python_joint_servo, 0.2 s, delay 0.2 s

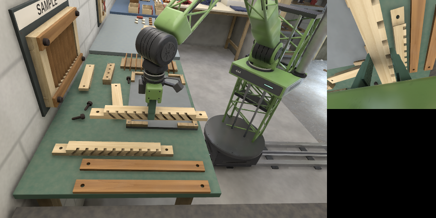R joints -4 47 81 0 52 39, 987 64 117, 0 0 -100, 57 82 0, 39. Torso joints 608. Base. Camera 1351 487 564, -57 -57 -60, -76 64 11
arm.servo_j([-0.069, 0.823, 1.406, -0.001, 0.915, 0.679])
arm.gripper.move(0.039)
torso.move(0.608)
base.move(0.000, 0.000, 0.000)

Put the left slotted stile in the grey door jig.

arm.gripper.move(0.001)
base.move(0.000, -0.001, 0.008)
